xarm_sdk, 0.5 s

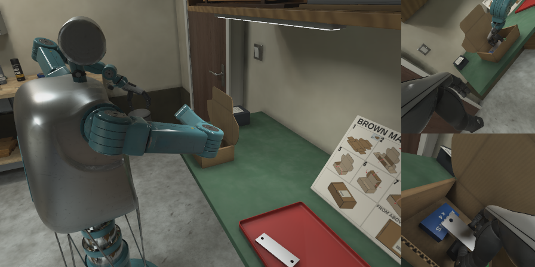R 537 0 870, -1 1 -100, 97 -25 -1, 32, tips 15 15 108, 16 79 108, 6 43 73. L 388 382 1004, 5 -2 -100, -90 42 -5, 60, tips 15 -10 124, 21 -84 125, 4 -85 125. Base. Camera -89 -862 1496, 50 74 -46, 81 -58 -5
right.set_servo_cartesian([536.9, 0.2, 870.1, -179.6, -0.2, 75.7])
right.set_gripper_position(280)
right.move_thumb(15.1, 14.6, 107.7)
right.move_index(15.7, 79.2, 107.8)
right.move_middle(6.1, 43.2, 73.0)
left.set_servo_cartesian([387.7, 382.3, 1003.7, -177.0, 0.0, -115.0])
left.set_gripper_position(530)
left.move_thumb(15.1, -9.6, 124.3)
left.move_index(20.6, -84.2, 124.9)
left.move_middle(4.0, -84.6, 125.1)
base.move(0.0, 0.0, 0.0)

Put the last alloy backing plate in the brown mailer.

right.set_servo_cartesian([526.9, -24.1, 934.2, -179.8, -0.1, 76.2])
right.set_gripper_position(270)
right.move_thumb(15.8, 14.4, 106.7)
right.move_index(15.3, 78.9, 108.0)
right.move_middle(6.1, 43.4, 73.6)
left.set_servo_cartesian([387.9, 382.3, 1003.7, -177.0, 0.0, -115.0])
left.move_thumb(14.6, -9.6, 124.2)
